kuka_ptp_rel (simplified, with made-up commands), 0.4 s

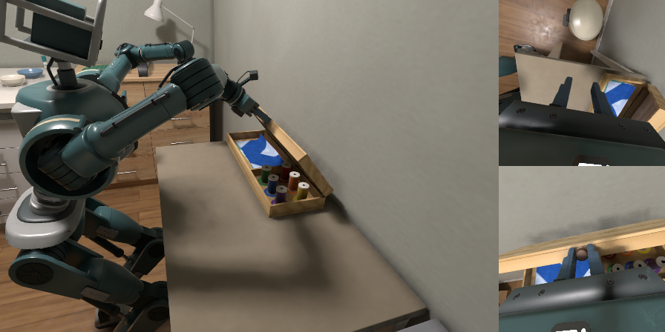R joints 123 9 -111 94 -112 68 -89, 576 17 1007, 79 1 -61, 1 -100 1, 22. L joints 131 70 -110 121 104 -93 -41, 386 301 968, 17 0 -98, 98 0 17, 36. Torso joints 263. Base. Camera 230 -833 1354, 29 81 -51, 95 -30 5

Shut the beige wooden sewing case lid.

R: PTP_REL {A1 0.05, A2 0.29, A3 -0.33, A4 3.88, A5 -1.42, A6 1.11, A7 3.68}
R: GRIP(15.5)
